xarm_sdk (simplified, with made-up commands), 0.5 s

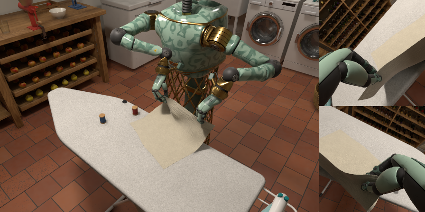R 279 67 982, -11 35 -93, 97 -17 -18, 0, tips 14 30 105, 22 40 105, 4 38 105. L 308 278 1005, -6 -9 -99, -98 18 4, 0, tips 16 -34 105, 16 -44 106, 4 -42 105. Camera 958 620 1618, -60 -52 -61, -65 76 0
right.set_servo_cartesian([278.8, 66.6, 981.9, -169.3, -19.0, 76.6])
right.set_gripper_position(0)
right.move_thumb(14.0, 29.6, 105.3)
right.move_index(22.2, 39.8, 104.8)
right.move_middle(3.6, 38.3, 105.5)
left.set_servo_cartesian([308.3, 277.8, 1005.2, 177.6, -5.7, -100.1])
left.set_gripper_position(0)
left.move_thumb(15.6, -34.3, 104.7)
left.move_index(15.7, -44.2, 105.9)
left.move_middle(4.0, -41.9, 105.4)

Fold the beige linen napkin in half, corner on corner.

right.set_servo_cartesian([286.1, 61.8, 983.4, -166.9, -18.9, 74.8])
right.set_gripper_position(5)
right.move_thumb(14.0, 47.4, 99.3)
right.move_index(16.7, 29.9, 100.5)
right.move_middle(3.5, 33.4, 103.0)
left.set_servo_cartesian([332.8, 268.4, 1006.4, 176.8, -6.0, -101.1])
left.move_thumb(13.8, -49.8, 98.6)
left.move_index(16.7, -33.2, 101.6)
left.move_middle(4.0, -37.2, 102.9)
